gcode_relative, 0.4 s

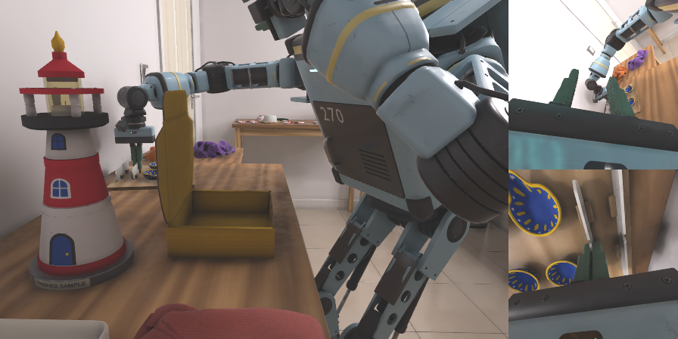R 580 -405 38, 0 1 -100, 97 -23 0, 2. L 366 43 422, 0 -100 1, -50 -1 -86, 44. Base. Camera 624 684 287, -36 -90 -25, -93 37 1

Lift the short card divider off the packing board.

T1 G91 G1 X-3.6 Y9.2 Z51.5 A1.6 B-1.2 C1.5 S0.0
